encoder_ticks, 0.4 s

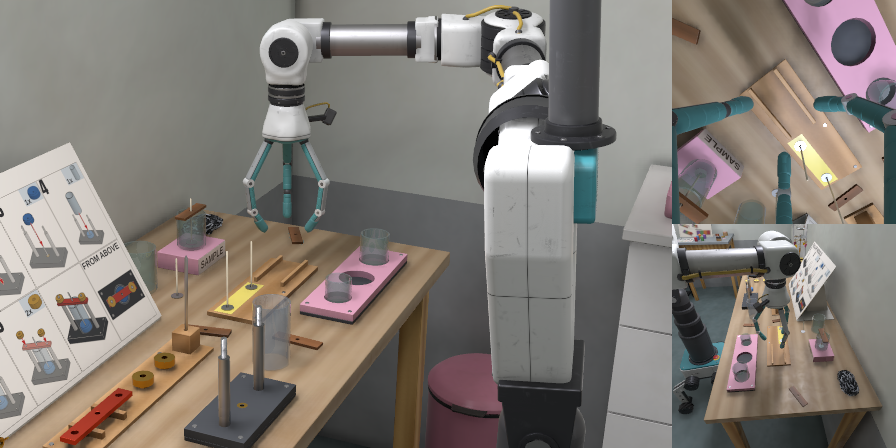R joints -40 97 42 93 -84 88 83, 457 -498 101, -2 1 -100, -26 97 2, 71, tips 0 -43 199, 36 21 199, -36 21 199. Torso joints 290. Base. Camera -4 1144 755, 21 -91 -36, -97 -23 3
1596,3157,2528,3111,1087,3047,2997,71,0,-43,199,36,21,199,-36,21,199,290,0,0,2048

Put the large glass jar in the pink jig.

1459,3362,2564,2984,1207,2939,3055,72,0,-43,199,36,21,199,-37,22,199,290,0,0,2048
